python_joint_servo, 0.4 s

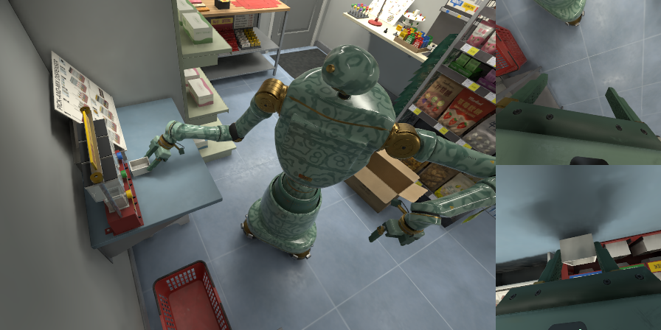R joints 1 22 50 102 48 -79 19, 371 -666 802, 55 -44 -71, 62 78 0, 57. L joints 26 96 -38 142 101 -85 96, 294 357 864, 0 -1 -100, -34 94 -1, 110. Torso joints 268. Base. Camera 865 -56 1680, -61 -18 -77, -40 91 10
right.servo_j([0.011, 0.390, 0.879, 1.787, 0.834, -1.375, 0.339])
right.gripper.move(0.057)
left.servo_j([0.455, 1.679, -0.655, 2.481, 1.763, -1.485, 1.679])
left.gripper.move(0.110)
torso.move(0.268)
base.move(0.000, 0.000, 0.000)

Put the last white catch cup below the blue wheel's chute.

right.servo_j([0.090, 0.448, 0.836, 1.655, 0.795, -1.314, 0.317])
right.gripper.move(0.047)
